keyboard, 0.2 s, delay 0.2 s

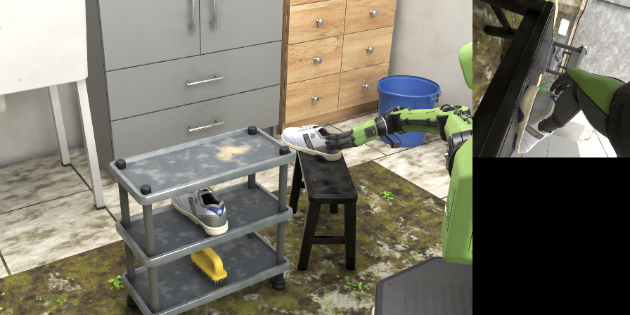R 330 866 1827, -81 35 47, -52 -8 -85, 75, tips 15 2 125, 21 92 126, 4 92 126, -12 92 122. Camera 1217, 0 45 89, 100 0 0

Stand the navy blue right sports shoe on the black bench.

> r1 x1
